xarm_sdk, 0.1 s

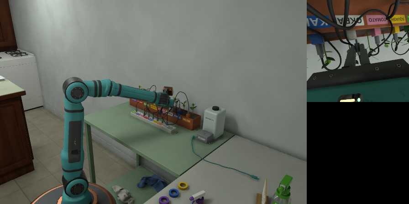R 809 -4 139, 73 48 -49, -55 84 0, 12. Base. Camera -296 -1232 816, 57 73 -37, 79 -61 1
arm.set_servo_cartesian([809.3, -4.4, 139.1, -179.8, 60.8, -146.8])
arm.set_gripper_position(95)
base.move(0.0, 0.0, 0.0)

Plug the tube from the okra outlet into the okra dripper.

arm.set_servo_cartesian([816.6, -5.3, 138.8, -179.8, 60.8, -146.9])
arm.set_gripper_position(3)
